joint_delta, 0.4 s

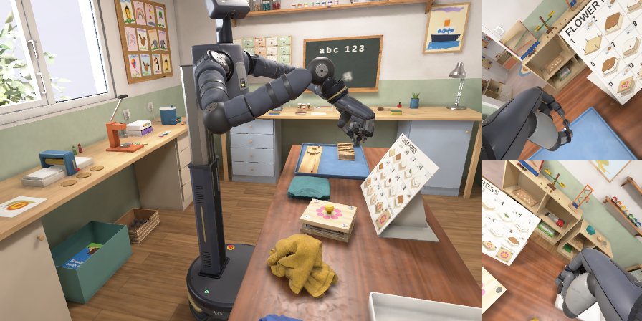R joints 39 58 -18 92 57 -78 11, 567 -447 377, 1 0 -100, 100 0 1, 0, tips 21 44 80, 17 48 125, 6 43 74, -10 40 66, -22 39 60. L joints 70 44 -94 84 45 -45 56, 620 228 194, 1 0 -100, -100 8 -1, 17, tips 15 -25 125, 15 -68 125, 6 -45 64, -10 -42 57, -22 -42 52. Torso joints 873. Base. Camera 510 -1318 629, -29 89 -34, 95 30 -5

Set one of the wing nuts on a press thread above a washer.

R470524521532514506513500t500500500i500500500m500500500r500499501l500500500 L499518502537478488522485t500493499i500507499m500500500r500501501l501501501 B501500360
